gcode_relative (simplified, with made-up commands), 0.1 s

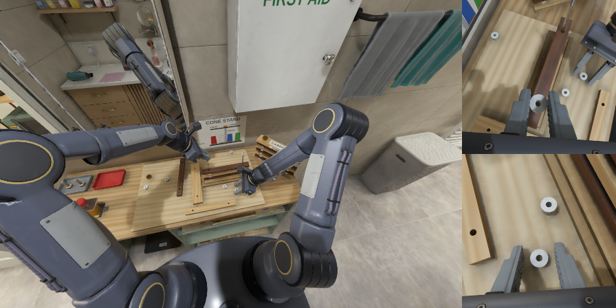R 408 -118 31, 15 55 -82, 97 -26 0, 34. L 498 1 219, 15 -55 -82, -96 -27 0, 19. Base. Camera 49 -16 743, 63 -13 -76, -20 -98 0

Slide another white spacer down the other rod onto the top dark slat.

T1 G91 G1 X0.2 Y0.3 Z-0.7 A0.0 B0.0 C0.0 S11.0
T2 G91 G1 X0.1 Y-0.1 Z-2.4 A0.0 B0.0 C0.0 S10.7
